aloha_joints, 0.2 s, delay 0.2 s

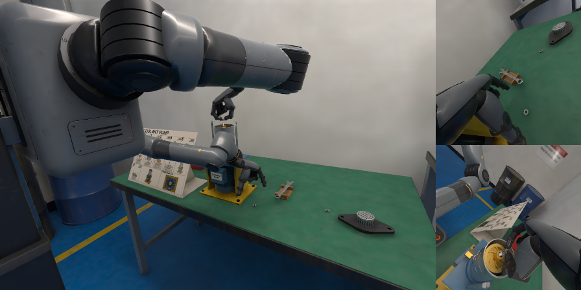R joints 73 40 -56 86 106 -74 -43, 580 17 323, 0 -1 -100, -16 99 0, 1, tips 17 33 107, 25 56 109, 6 45 63, -14 43 57. L joints 41 10 -72 83 7 -67 66, 521 -138 78, 1 1 -100, -95 32 0, 71, tips 17 13 122, 29 -105 124, 6 -44 75, -13 -40 66. Torso joints 681. Base. Camera -94 -499 456, 74 61 -27, 62 -78 -8
[0.715, 0.181, -1.255, 1.451, 0.130, -1.169, 1.154, 0.73, 0.017, 0.013, 0.122, 0.029, -0.105, 0.124, 0.006, -0.044, 0.075, -0.013, -0.040, 0.066, 1.274, 0.696, -0.971, 1.501, 1.844, -1.287, -0.755, 0.01, 0.017, 0.033, 0.107, 0.025, 0.056, 0.109, 0.006, 0.045, 0.063, -0.014, 0.043, 0.057, 0.681, 0.000, 0.000, 0.000]

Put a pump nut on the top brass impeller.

[0.715, 0.181, -1.255, 1.451, 0.130, -1.169, 1.154, 0.74, 0.017, 0.012, 0.122, 0.029, -0.105, 0.123, 0.006, -0.044, 0.075, -0.013, -0.041, 0.066, 1.256, 0.703, -0.976, 1.520, 1.835, -1.275, -0.754, 0.00, 0.019, 0.043, 0.103, 0.024, 0.046, 0.103, 0.006, 0.045, 0.063, -0.014, 0.043, 0.057, 0.681, 0.000, 0.000, 0.000]
